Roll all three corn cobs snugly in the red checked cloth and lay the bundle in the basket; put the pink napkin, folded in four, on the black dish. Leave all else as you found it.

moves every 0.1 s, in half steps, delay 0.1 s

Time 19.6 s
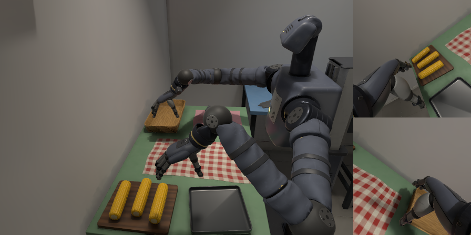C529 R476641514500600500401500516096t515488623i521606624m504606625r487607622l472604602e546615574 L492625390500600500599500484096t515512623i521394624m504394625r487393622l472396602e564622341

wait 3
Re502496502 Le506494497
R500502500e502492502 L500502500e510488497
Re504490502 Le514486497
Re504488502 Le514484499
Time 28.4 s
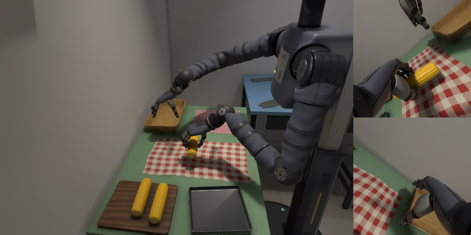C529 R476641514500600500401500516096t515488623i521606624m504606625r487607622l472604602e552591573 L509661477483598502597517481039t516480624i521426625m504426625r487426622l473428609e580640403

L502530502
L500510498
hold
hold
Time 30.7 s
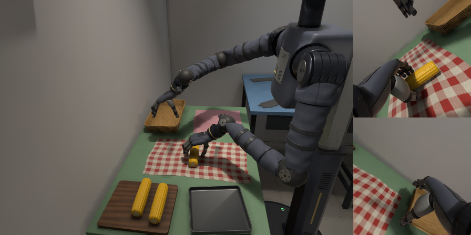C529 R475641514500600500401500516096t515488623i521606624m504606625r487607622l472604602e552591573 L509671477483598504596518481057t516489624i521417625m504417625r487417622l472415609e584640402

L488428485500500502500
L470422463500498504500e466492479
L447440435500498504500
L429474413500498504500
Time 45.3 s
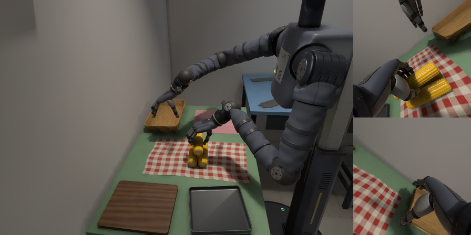C529 R475641514500600500401500516096t515488623i521606624m504606625r487607622l472604602e552591573 L513657477483598502598517487040t515480624i521425625m504425625r487426621l472428609e577639402

L502524496500506500500
L502522498500504500500
L502514500
hold
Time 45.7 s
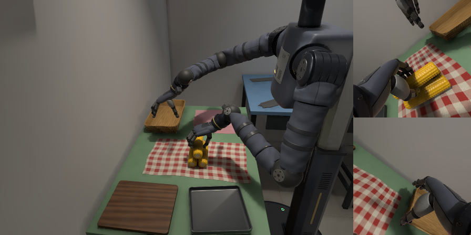C529 R475641514500600500401500516096t515488623i521606624m504606625r487607622l472604602e552591573 L513661477483598503597517483040t515480624i521425625m504425625r487426621l472428609e578639400

hold
hold
Rt500504501i500496501m500496500r500496500l500497502 L500500500t500486497i499508499m500503499r500501500
Rt500511501i500488501m500488500r500488500l500491505 Lt500495500i500503500m500501500
Ri500487501m500488500r500488500 Lt500501500i500499500m500499500r500499500l500499500
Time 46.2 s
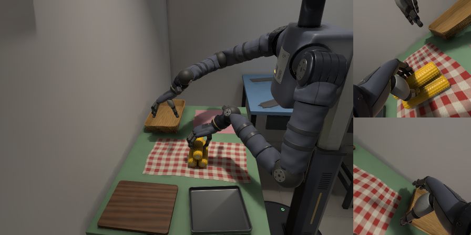C529 R475641514500600500401500516096t515489623i521605625m504605625r487606622l472604603e552591573 L513662477483598503597517483040t515480624i521425625m504425625r487425621l472428609e579639399

Rt500513500i500489500m500488500r500488500l501491504 Lt500502500i500498500m500498500r500498500l500497500
Rt500512500i500489500m500488500r500488500l501490503 Lt500502500i500496500m500496500r500496500l500496500
Rt500513500i500489500m500488500r500488500l501490502 Lt500504500i500496500m500495500r500495500l500495500
Rt500513500i500489500m500488500r500488500l500488501 Lt500505500i500496500r500495500l501493500
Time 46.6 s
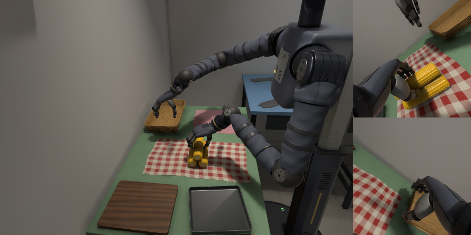C529 R475641514500600500401500516070t515504624i521588626m504589625r488590622l473592608e552591573 L513662477483598503597518483045t515483624i521423625m504423625r487423621l472425609e579639400

Rt500501500i500498500m500496500r500495500l500494500
Rt500508500i500497500m500498500r500495500l500495500 Ll501496500
Rt500501500i500496500m500497500r500497500 Ll500497500
Rt500504500i500495500m500495500r500496500l500496500
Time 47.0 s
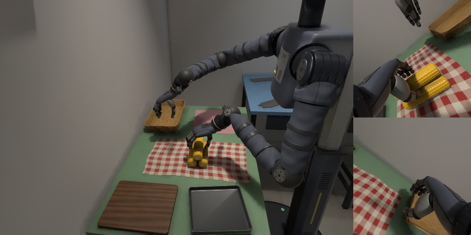C529 R475641514500600500401500516052t515513624i521580626m504580625r488579622l473581609e552591573 L513662477483598503597518483053t515488624i521419625m504419625r487419621l473418609e579639400

Rt500500499i500499500m500498500
Rt501513498i500493499m500497499
Rt500502500i500498500m500498500
Rt500508499i500494499m500497499
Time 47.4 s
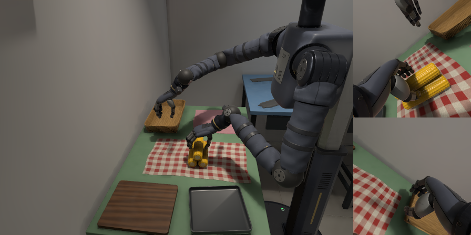C529 R475641514500600500401500516042t515519624i521575625m504576625r488576622l473577609e552591573 L513662477483598503597518483054t515488624i521419625m504419625r487418621l473416609e579639400

Rt499496501i500502500m500499500
R506500499500498500500 L500496498
R527506493500488500500 L502474498500504500500
R555514484500476500500 L506452497498510500500
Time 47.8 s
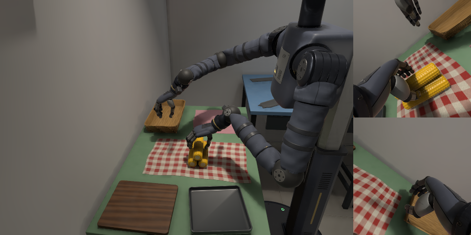C529 R476641514500600500401500515037t515521624i521573625m504574625r488575622l473577609e552591573 L513662477483598503597517483054t515488624i521419625m504419625r487418621l473416609e579639400

R582522477500464500500 L517452488498522498500
R600526474500454500500 L530464475496536496500e479480438
R606526471500452500500 L544488461496546496500e489470409
R606526471500452500500e546498539 L554510454496552496500e501458391
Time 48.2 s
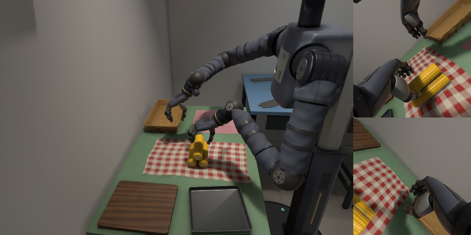C529 R492645510500600500401500489039t515520624i521574625m504574625r488575622l473577609e561594581 L517653474484599504593516467054t515488624i521419625m504419625r487418621l473416609e575637393

R608526471500450498500e544496536 L559518452495554494500e504444387
R608528471500450498500e541498530 L561518451495554494500e501434391
R608528471498450498500e539500524 L561520451495554494500e497426398
R606528473498452498500e534500521 L559520452495554494500e493420408
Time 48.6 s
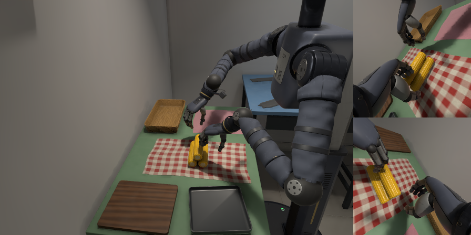C529 R516651504500600501411500454039t515520624i521574625m504574625r488575622l473577609e570594589 L530655464489599505573511433054t515488624i521419625m504419625r487418621l473416609e576625369

R606528473500452500500e528500517 L559520452495554494500e488416421
R606528471500450500500 L559522452495554494500e487416433
R606526471500450498500 L559520452495554494500
R606526473500452498500 L559520452493554495500
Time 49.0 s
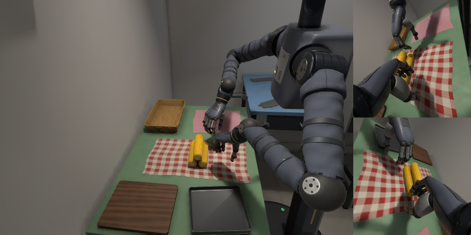C529 R540657498499600500435500424039t515520624i521574625m504574625r488575622l473577609e577594593 L543660453494600504540506409054t515488624i521419625m504419625r487418621l473416609e574608351

R602526473500454500500 L556518454495550494500
R596526474500458500500 L552518456495544494500
R576520478498466498500 L541516466496534496500
R553514486500476498500 L530512475498524498500
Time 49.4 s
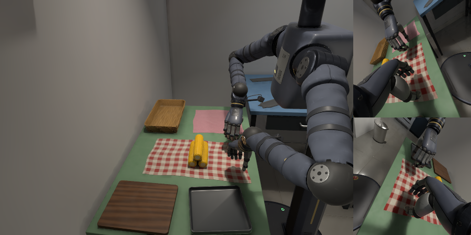C529 R562663492499600500465500406039t515520624i521574625m504574625r488575622l473577609e579597592 L556663443499600501504501400054t515488624i521419625m504419625r487418621l473416609e572594344

R527506493 L515506486500512498500
L504502498500504498500
hold
hold
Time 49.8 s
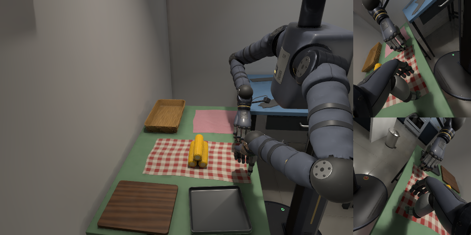C529 R569665490500600500475500403039t515520624i521574625m504574625r488575622l473577609e579598592 L560665440500600501493501400054t515488624i521419625m504419625r487418621l473416609e572591343

hold
hold
R500520502498498500500 L498518504t500495500i500505500m500505500r500505500l500506500
R500540504e502504498 L495538509
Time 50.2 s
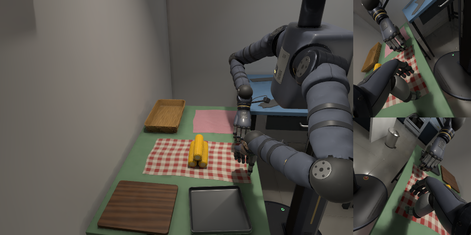C529 R569665490500600500475500403039t515520624i521574625m504574625r488575622l473577609e579598592 L560665440500600500493500400054t515488624i521419625m504419625r487418621l473417609e572592343

R500544504e499510494 L497544506t500495500i500505500r500505500l500505500
R502540502e503514492 L498540502t500499500i500501500m500499500r500503500l500502500
R502532500e503514494 L500530500t501495499i500503500m500501500
R500522498e501510494 L502522500t500498500i500502500m500502500
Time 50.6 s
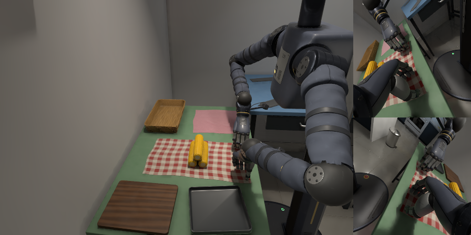C529 R569675491500600499476499403039t515520624i521574625m504574625r488575622l473577609e580600590 L559674441500600500492500400044t515483624i521424625m504423625r487424622l472423609e571597345

R499512494e497510492 L501514508t500495500i500503500m500502500
R497508488e495512488 L499506514t500500501i500499500m500501500
R497508490t501501500e497510490 L499506510t501495500i500502500r500506500l500506500
Re500506496 Lt501490499i500504500m500502500
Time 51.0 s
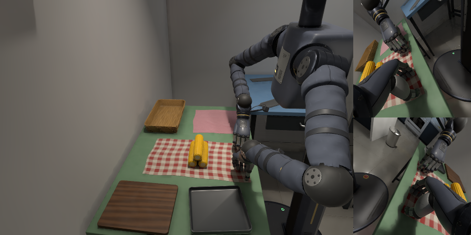C529 R569676489500600500476500403042t514517624i521574625m504574625r488575622l473577609e578603588 L559676443500600500493500400041t515482625i521427625m504425625r487426622l472424609e571600347

Rt502503500 Lt501491499
Rt502504500 Lt501494499r500503500l500503500
Rt501505500i500499500r500494500l500495500 Li500502500m500502500r500503500l500503500
Rt501509499i500497500m500499500 L500506496r500503500l500503500
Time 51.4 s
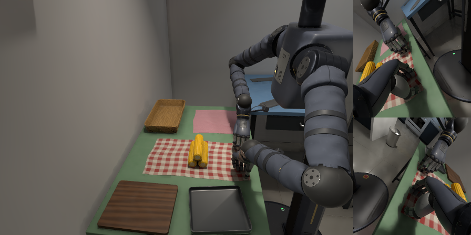C529 R569676489500600500476500403042t514517624i521574625m504574625r488575622l473577609e578603588 L559676444500600501493501400030t515474624i521430625m504427625r487431622l472430609e571600347

Rt502513498i500495499m500498499 Lt500501500i500501500
Rt501511499m500498500r500498500l500498500 Lt500502501r500502500l500502500
Rt501505500m500498500r500498500l500498500
Rt500499501i500500501r500497500l500497500
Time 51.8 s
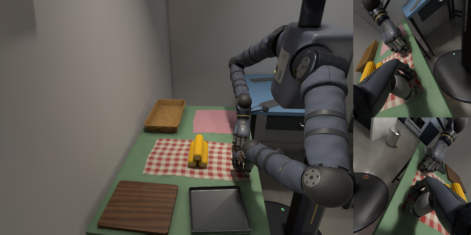C529 R569676489500600499476499403028t515527623i521569624m504572624r488569622l473571609e578603588 L559676444500600501493501400029t515474624i521431625m504428625r487434621l472432609e571600347

Ri500500501m500499501r500497500l500497500 Lm500501500
R498506498t500503500i500497500m500497500l500497500 L500506498t500498500i500503500m500502500
R498506496t501505499i500496500m500496500r500498500 L500506502t500493498i500505499m500503499r500501500l500501500
R497506494t501506499i500496500r500498500l500498500 L500506504t501492498i500505499
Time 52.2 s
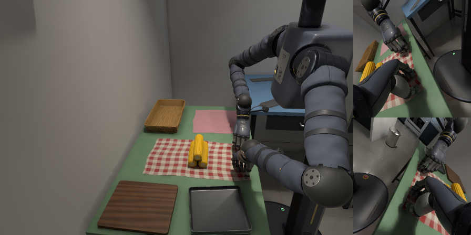C529 R569676488500600499476499403026t515528623i521567625m504570625r488566622l472568609e578603588 L559676444500600501493501400027t515473624i521432625m504430625r487435621l472433609e571600347

R497506494t501505499i500496500m500497500r500497500l500498500 L501506506i500504500m500503500r500502500l500502500
R497504494t500504500m500498500r500497500l500497500 L501504506i500502500
R497504492t500503500i500498500m500498500l500497500 L501504506t500498500i500501500
R497504492t500503500i500498500m500498500r500498500l500497500 L499504506t500498500i500501500m500502500r500502500l500502500
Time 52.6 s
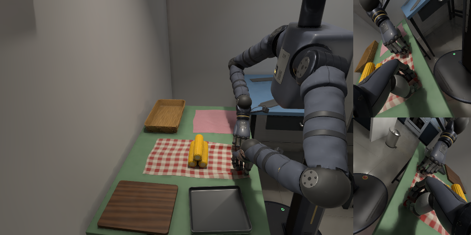C529 R569676486500600499476499403014t516534623i521562624m504565624r488562622l472565609e577604587 L560677446500600501493501400014t516466622i521439624m504434624r487437621l472435609e571602348

R497504492t500503500m500498500r500498500l500497500 L499504508t500498500
R497504492t500503499i500499500m500498500r500497500 L499502508t500498500r500502500
R497504494t500503499i500499500m500498500r500497500l500498500 L501502506t500498500i500500501m500501501l500502500
R498504496i500499500l500498500 L500502504t500498500r500502500
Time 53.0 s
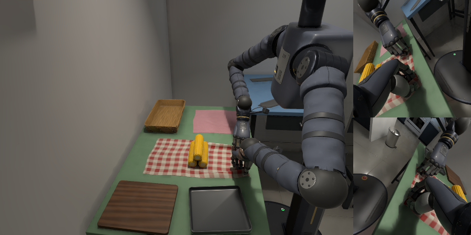C529 R568677485500600499476499403007t516538622i521558624m504562624r488559622l472561609e576605585 L560677447500600501492501400009t516463622i521441624m504436624r487439621l472437609e571604349

Lt500498500i500500501l500502500
Rt500501500r500499500 Lt500498500i500501500m500501500r500502500l500502500
R500500500498500500500m500500501 L500502500t500498500m500501500r500502500
Ri500500501 L500502500502500500500t500498500i500501500m500502500r500502500l500502500
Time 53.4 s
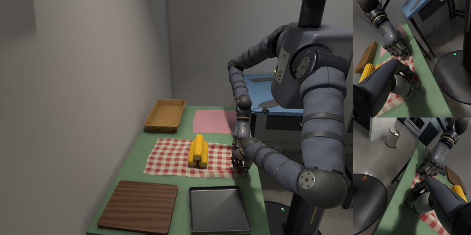C529 R568677484500600499476499403005t516539622i521557623m504561624r488558622l472560609e576606585 L560677448500600501492501400006t516461622i521443624m504438624r487441621l472439609e571604350

Rt500501500m500499500r500499500l500499500
Rt500502500i500499500 Lt500498499i500501500r500502500l501502500
Ri500499500m500499500r500498500l500498500 Lm500501500
Rm500499500 Lt500498500i500501500
Rt500502500i500499500m500499500 Lt500498500l500501500
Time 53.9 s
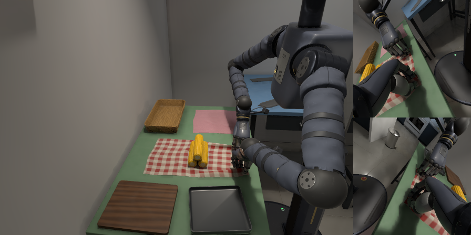C529 R568676484500600498476498403003t516540622i521557624m504560624r488556622l472558609e577605585 L560677448500600502492502400003t516460622i521444624m504440624r487444621l473442609e571604349

R498494500m500499500r500499500l500499500 L500494500
R498482502i500498500m500499500r500499500 L498482500i500502500m500501500r500501500
R494470505m500498500l500499500 L494468499t500498499l500501500
R491460507t500502499r500499500l500499500 L490458497m500501500
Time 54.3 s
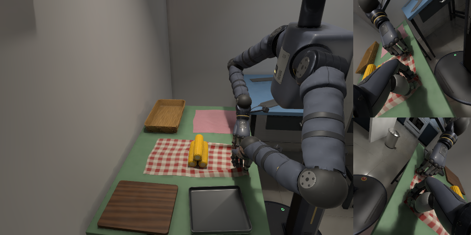C529 R568674485500600498476498403001t516541622i521556624m504558624r488555622l472557609e576605586 L559674448500600502492502400002t516459622i521444624m504441624r487444621l473442609e571603349

R489458507i500498499r500498500l500498500 L488458497t500497499i500503499m500501500r500501500
R489464507t500503499m500499500 L488464499
R492476505i500498499 L492476499
Ll500501500
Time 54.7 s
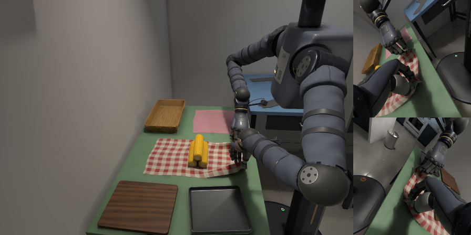C529 R565665486500600498476498403000t515542622i521556624m504557624r488553622l472555609e574599589 L557665447500600501492501400001t516459622i521444624m504442624r487445621l473443609e569598347

L500498500
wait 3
Lm500501500
hold
hold
R480480504499498486500 L479480506497502486500r500501500
